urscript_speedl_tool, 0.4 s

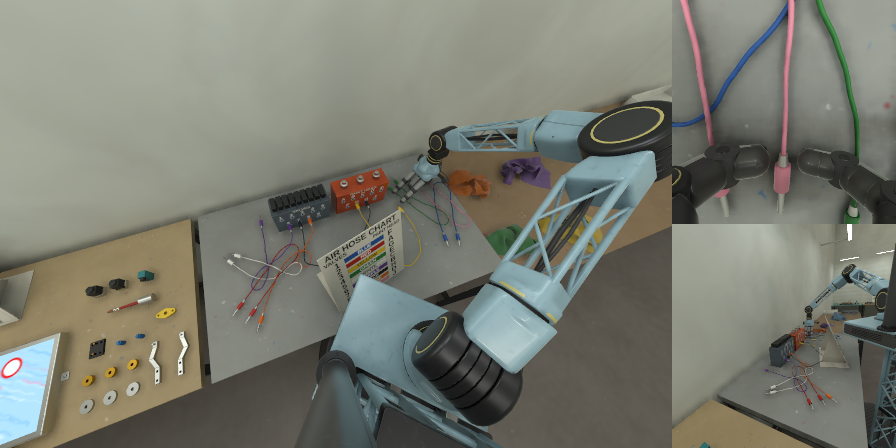R 391 861 648, -2 100 -2, -86 -3 -51, 22, tips 0 -24 158, 30 124 157, 0 21 160, -30 124 157. Camera 867, 0 89 46, 100 0 0

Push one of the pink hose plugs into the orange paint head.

speedl(in_tool([0.004, 0.002, 0.000, 0.00, 0.00, 0.00]), a=5)
rq_move(235)
set_thumb([0.000, 0.011, 0.000])
set_index([0.000, 0.000, 0.000])
set_middle([0.000, -0.016, 0.000])
set_ring([0.000, 0.000, 0.000])
